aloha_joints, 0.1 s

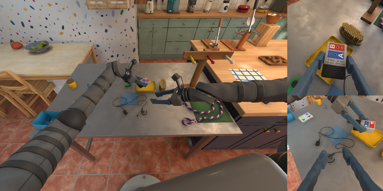R joints 99 76 -122 136 -148 28 36, 473 -185 144, 58 57 -59, 70 -71 1, 40. L joints 60 -4 -48 49 -133 71 -61, 695 -164 78, 22 -69 -70, -95 -30 0, 54. Camera 97 -20 606, 65 -17 -74, -25 -97 0
[1.046, -0.067, -0.832, 0.859, -2.320, 1.245, -1.058, 0.44, 1.727, 1.328, -2.122, 2.378, -2.590, 0.493, 0.630, 0.32]

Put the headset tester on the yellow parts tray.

[1.056, -0.120, -0.817, 0.737, -2.296, 1.185, -1.111, 0.36, 1.727, 1.328, -2.122, 2.377, -2.589, 0.491, 0.631, 0.32]
